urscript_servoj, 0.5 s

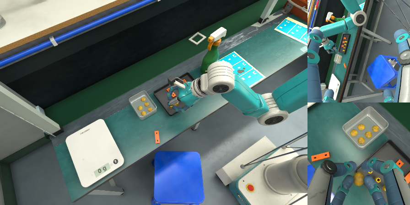R joints 22 5 36 118 -13 -100 138, 438 -526 113, 44 -39 -81, -90 -16 -41, 20, tips 0 -14 122, 15 0 121, 0 20 123, -20 0 123. L joints 54 35 -26 97 -65 87 -156, 402 61 295, -38 -80 -47, -82 53 -24, 126, tips 0 73 123, 73 0 123, 0 -73 123, -73 0 123. Torso joints 407. Camera 631 -283 683, -21 -43 -88, -85 53 -6
servoj([0.3844, 0.0803, 0.6313, 2.0569, -0.2277, -1.7435, 2.4079]) # right
rq_move(214) # right
set_thumb([0.000, -0.014, 0.122]) # right
set_index([0.015, 0.000, 0.121]) # right
set_middle([0.000, 0.020, 0.123]) # right
set_ring([-0.020, 0.000, 0.123]) # right
servoj([0.9391, 0.6044, -0.4480, 1.6976, -1.1378, 1.5211, -2.7312]) # left
rq_move(0) # left
set_thumb([0.000, 0.073, 0.123]) # left
set_index([0.073, 0.000, 0.123]) # left
set_middle([0.000, -0.073, 0.123]) # left
set_ring([-0.073, 0.000, 0.123]) # left
set_torso([0.407])

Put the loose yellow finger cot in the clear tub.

servoj([0.5095, 0.3247, 0.7393, 1.7382, 0.1099, -1.7377, 2.0848]) # right
rq_move(244) # right
set_thumb([0.000, -0.014, 0.121]) # right
set_index([0.014, 0.000, 0.121]) # right
set_middle([0.000, 0.015, 0.121]) # right
set_ring([-0.015, 0.000, 0.121]) # right
